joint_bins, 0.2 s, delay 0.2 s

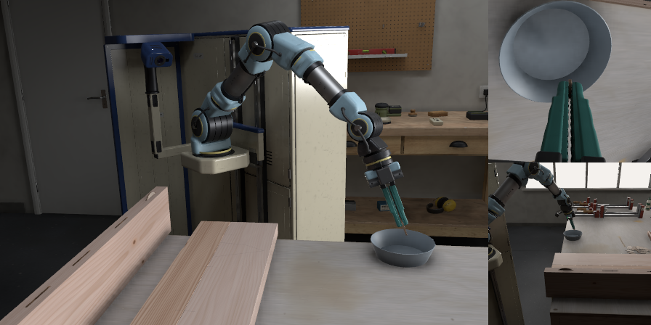R joints -2 44 10 89 -16 23 63, 856 -29 94, 43 7 -90, 60 72 34, 2. Torso joints 737. Camera 1518 -928 531, -80 54 -25, 57 82 -4

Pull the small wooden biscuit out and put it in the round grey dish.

126 133 125 129 127 121 129 0 128
